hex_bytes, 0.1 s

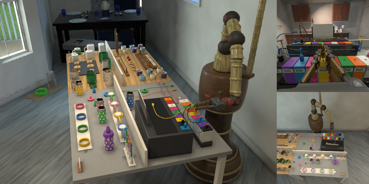R 374 933 1544, -97 4 -25, -25 -2 97, 11. Base. Camera 1102, -1 47 89, 100 1 0

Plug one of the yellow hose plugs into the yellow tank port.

7ED7FA7F8800800800FF1800800800
